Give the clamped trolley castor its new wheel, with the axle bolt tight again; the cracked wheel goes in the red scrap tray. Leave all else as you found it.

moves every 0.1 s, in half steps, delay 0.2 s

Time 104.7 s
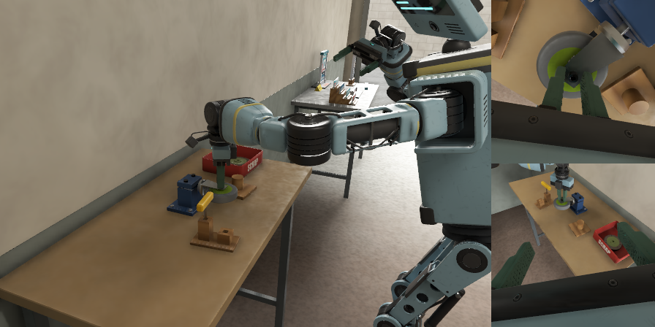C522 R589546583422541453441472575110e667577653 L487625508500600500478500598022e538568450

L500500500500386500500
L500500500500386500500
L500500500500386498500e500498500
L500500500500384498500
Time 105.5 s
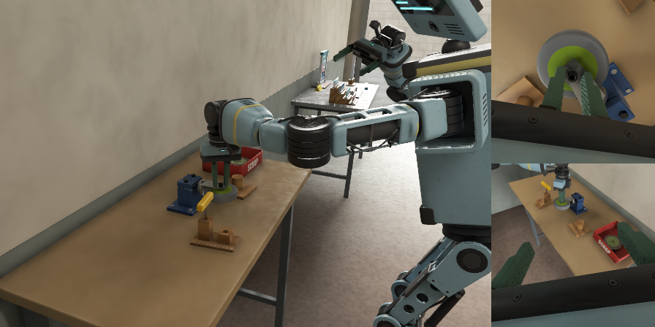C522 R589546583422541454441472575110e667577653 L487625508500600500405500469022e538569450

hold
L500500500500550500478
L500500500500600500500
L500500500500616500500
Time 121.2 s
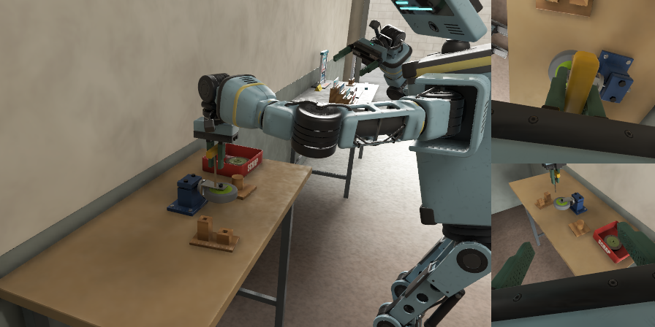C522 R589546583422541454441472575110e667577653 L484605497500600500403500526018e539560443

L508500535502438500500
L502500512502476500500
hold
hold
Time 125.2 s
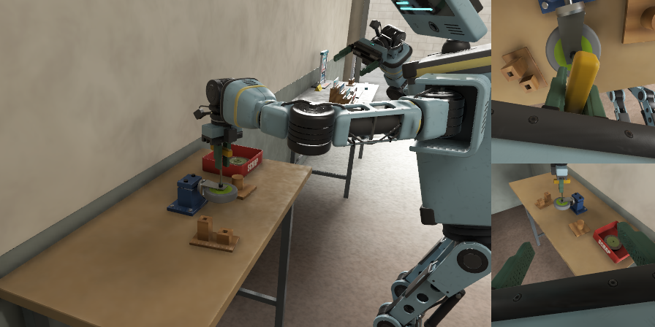C522 R589546583422541453441472575110e667577653 L488611507500600500579500562018e538561448

L496504501500574500500
L496504501500572500500e500494502
L500500500500474500500
L502500500500446500500
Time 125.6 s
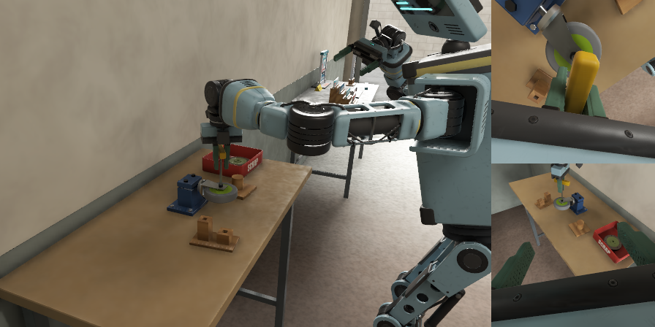C522 R590546583422541454441472575110e667577653 L487611506500600499599500513018e538561449

hold
hold
hold
L498500500500514500500
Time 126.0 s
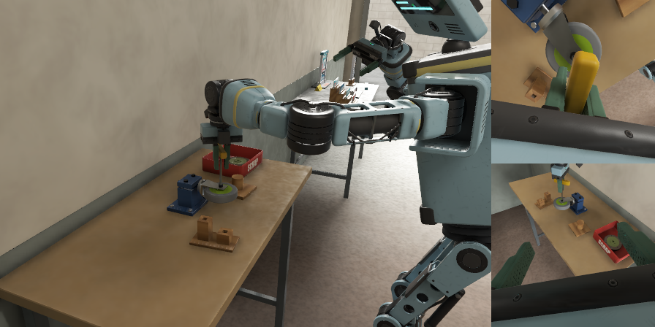C522 R589546583422541454441472575110e667577653 L487611506500600500597500524018e538561449

L498500500500530500500
R500500500 L498500500500538500500
L498500500500540500500
L498500500500540500500
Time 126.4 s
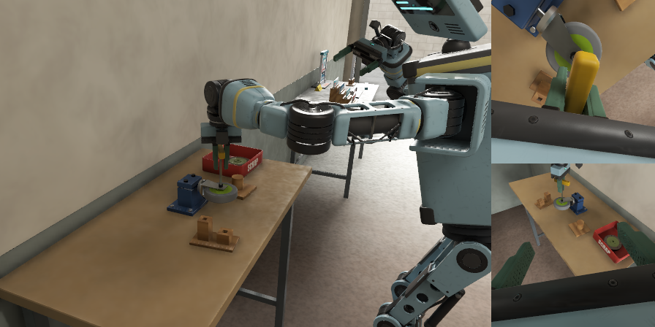C522 R589546583422541454441472575110e667577653 L487611506500600500599500510018e538561449

L498500500500540500500
L498500500500530500500
hold
hold
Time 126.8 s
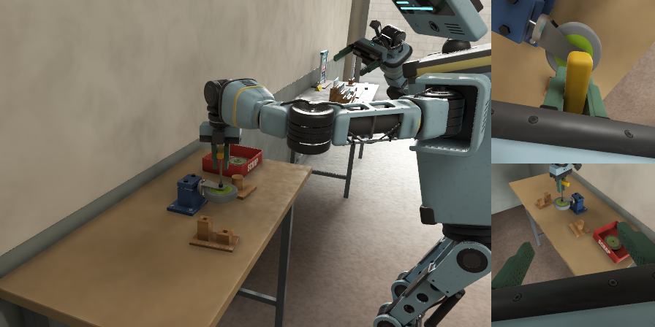C522 R590546583422541453441472575110e667577653 L487611507500600499599500486020e538561449

L500500498500478500500
L502500498500452500500
L502498500500462500500
L500492500
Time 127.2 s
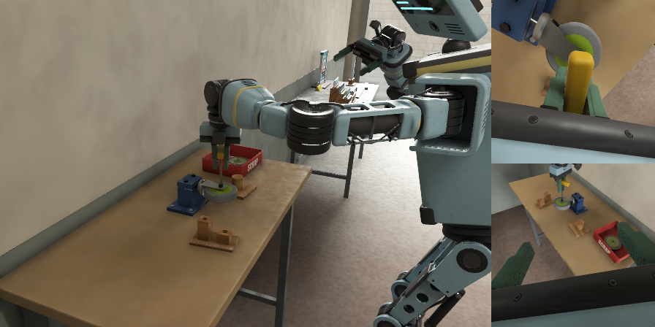C522 R589546583422541454441472575110e667577653 L487611506500600500600500497019e538561449

L499472494500500500500
L497458482500506500500
L490468453500514500500
L481488422500522500500
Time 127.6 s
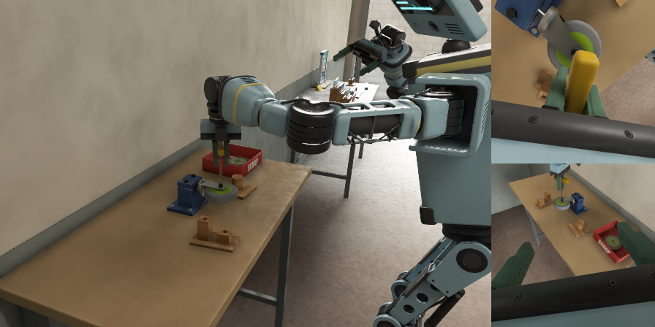C522 R589546583422541454441472575110e667577653 L487607506500600500600500508018e538560448

L475502397500528500500
L476510388500530500500
L476520390500530500500
L478534400500528500500
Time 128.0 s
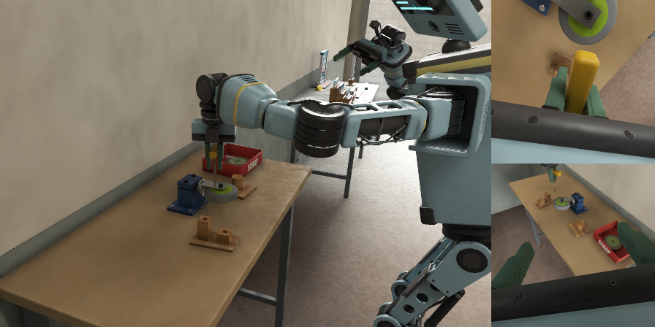C522 R589546583422541453441472575110e667577653 L483605488500600500600500490018e541559440

L486550435500518500500
L493558471500508500500
L497540492
L500514498
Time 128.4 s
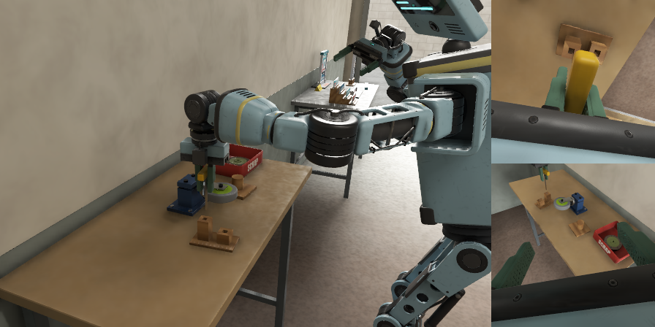C522 R589546583422541453441472575110e667577653 L479611471500600500597500475018e545560431

hold
hold
L499522504500502500500
L495546509
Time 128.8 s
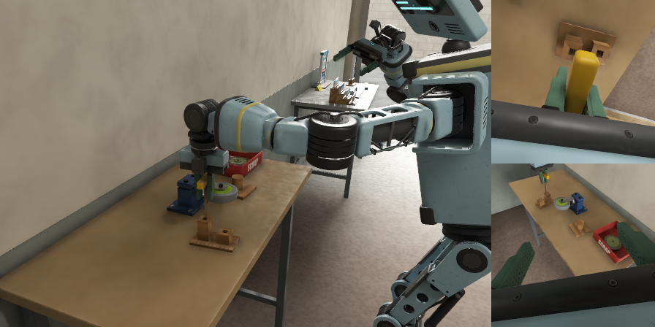C522 R589546583422541454441472575110e667577653 L479617470500600500596500474018e545562431

L497560507
L499584504
L496592499
L495578497
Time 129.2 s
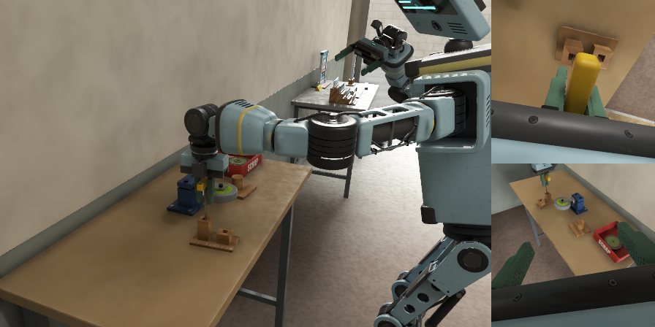C522 R591546583422541453441472575110e668577653 L479620471500600501596500473018e545563432

L500570500
R488502500 L492506499500500498500
hold
hold
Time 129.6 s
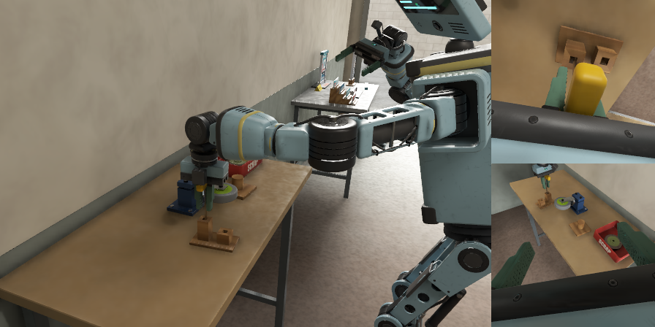C522 R591547583422541453441472576110e668577653 L478624470499600501596501473017e545564433

hold
hold
L500500500500500502500
L500506500498500502500
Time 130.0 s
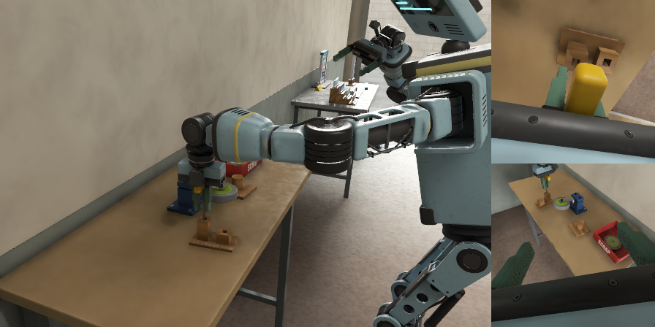C522 R589546583422541454441472575110e667577653 L477625471500600501596500473017e544565433

L502508500499500504500
L504510497
L502510498
L500512500
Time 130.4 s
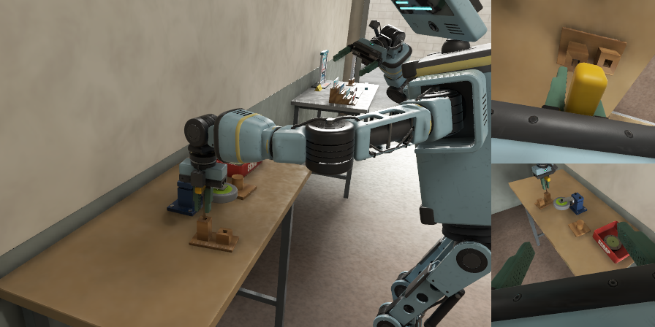C522 R589546583422541454441472575110e667577653 L477626471497600501596503473017e545565432

L500514500
R500502500 L500512500
L500512500
L500512500
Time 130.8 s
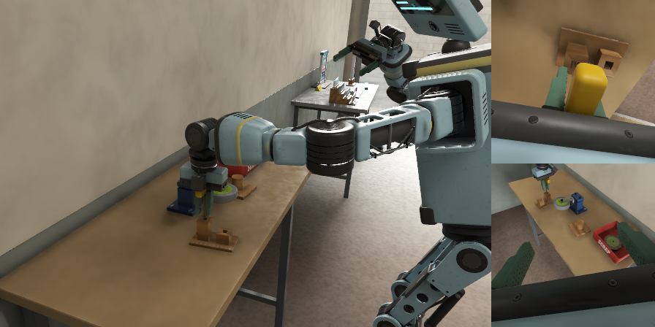C522 R589546583422541454441472575110e667577653 L478629471497600501596503473017e545565432

L500512500
L500512500
L500512498
hold
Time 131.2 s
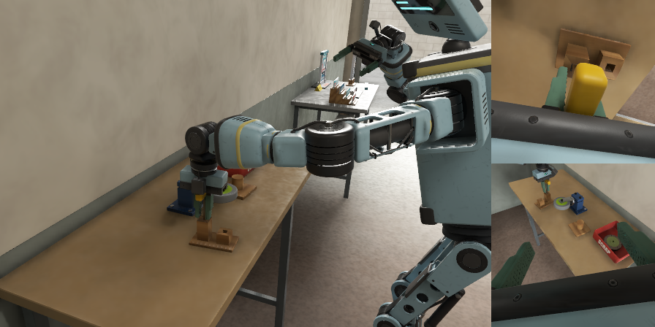C522 R589546583422541454441472575110e668577653 L477631471497600501596503473017e545566432

R500500500 L500498500
hold
hold
hold
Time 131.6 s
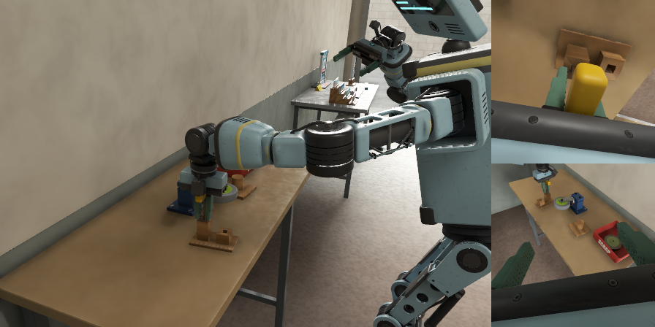C522 R589546583422541453441472575110e668577653 L477631471498600500596502473017e545567432

hold
hold
L500498498500500500510
L500498498500500500509
hold
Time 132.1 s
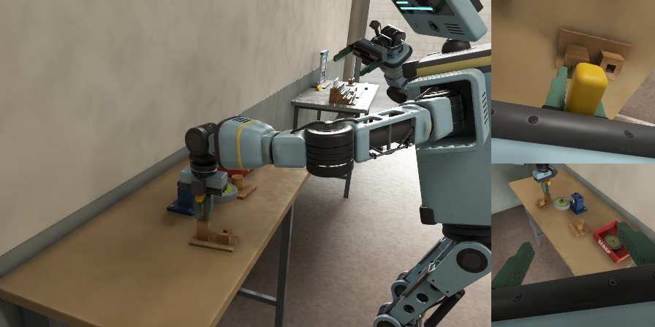C522 R589546583422541454441472575110e668577653 L477631471498600500596502473020e545566432

hold
hold
hold
hold
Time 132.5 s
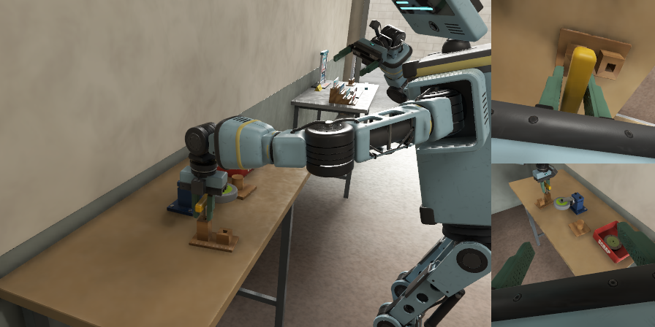C522 R589546583422541454441472575110e668577653 L477631470498600500596502473026e545566432

hold
L502502500
hold
hold
hold
